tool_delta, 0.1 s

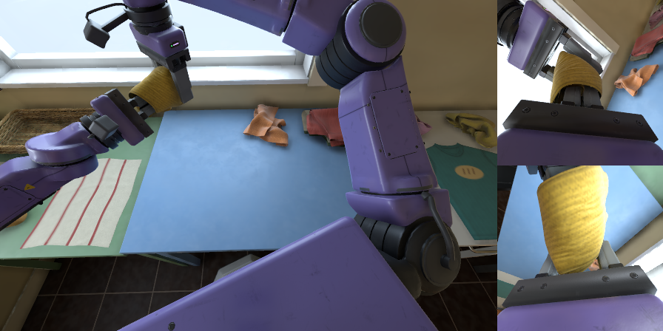R -158 257 366, 0 100 0, -75 0 67, 50. L -176 245 341, 67 -7 74, 37 89 -26, 8. Base. Head -24 57. Camera 1434, 0 84 54, 100 0 0

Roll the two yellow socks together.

R499498500500500500490 L501500500499500501492 B500500500
